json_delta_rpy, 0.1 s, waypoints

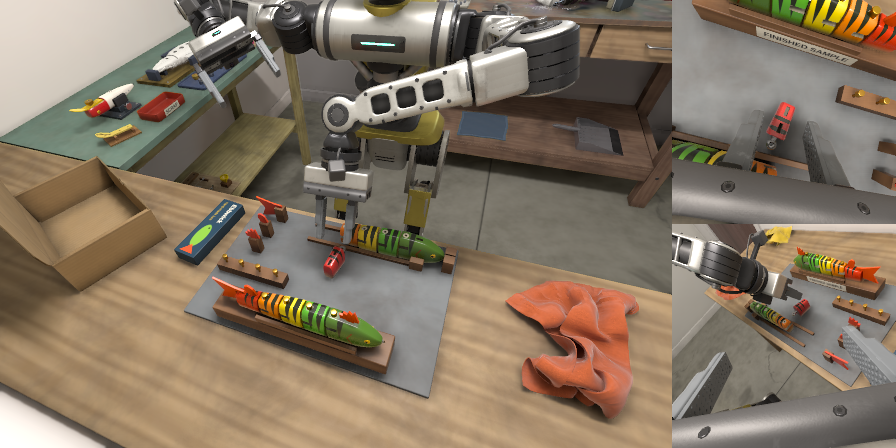R 331 -195 284, 47 71 -52, 73 -64 -22, 110. L 497 28 103, 48 2 -88, 4 -100 0, 40. Base. Camera 899 217 595, -63 -29 -72, -34 94 -7

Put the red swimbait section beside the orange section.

{"right": {"position": {"x": 0.3, "y": -0.4, "z": 0.1}}, "left": {"position": {"x": 7.6, "y": -1.3, "z": -9.1}, "rotation": {"roll": 0.2, "pitch": -0.3, "yaw": -12.0}, "grip": 0.36}, "base": {"forward": -0.6, "left": 0.0, "turn_left": 0.0}}
